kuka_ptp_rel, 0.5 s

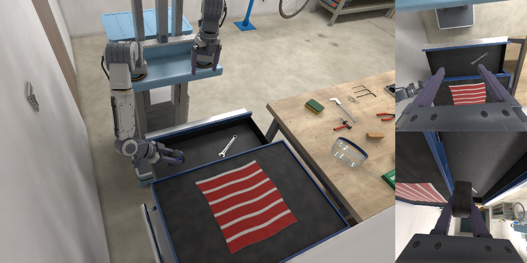R joints 16 51 94 57 64 -143, 747 -127 176, 5 77 -63, -100 7 -1, 32. L joints -26 -4 105 0 80 26, 551 50 442, 0 0 -100, 0 100 0, 80. Torso joints 824. Camera 1247 -330 1028, -55 31 -78, 39 92 9

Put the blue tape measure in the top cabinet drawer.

R: PTP_REL {A1 -1.04, A2 12.49, A3 -3.37, A4 -1.99, A5 -2.51, A6 -10.24}
R: GRIP(0.0)
L: PTP_REL {A1 -0.02, A2 -0.05, A3 0.06, A4 0.00, A5 -0.01, A6 0.02}
